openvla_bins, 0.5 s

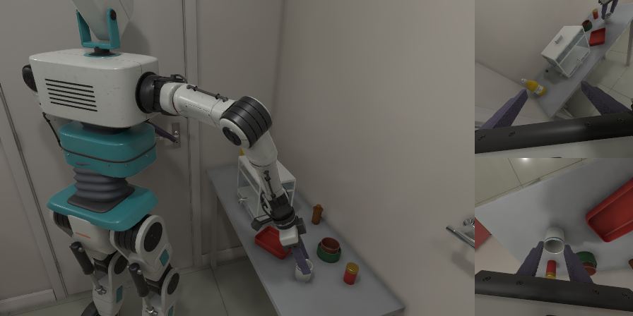R 209 325 938, 40 83 37, 12 -45 88, 49. L -235 -128 1247, 80 51 31, -27 77 -58, 128. Camera 773, 4 -89 -46

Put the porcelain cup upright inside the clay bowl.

135 107 124 128 128 128 77 128 128 128 128 128 128 255
